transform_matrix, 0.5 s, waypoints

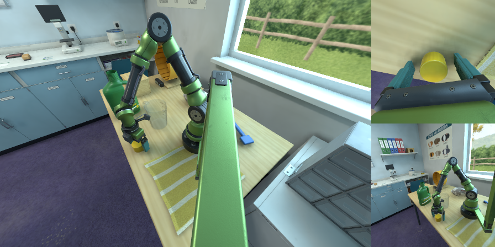R 295 91 21, 0 0 -100, -95 32 0, 94. Camera -6 420 549, 12 -70 -71, -99 -17 0
matrix: -0.323 -0.946 -0.001 0.295 -0.946 0.323 0.003 0.091 -0.002 0.001 -1.000 0.021; gripper: 0.094

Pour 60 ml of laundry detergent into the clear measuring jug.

matrix: -0.376 -0.925 0.047 0.296 -0.924 0.378 0.055 0.092 -0.069 -0.022 -0.997 0.119
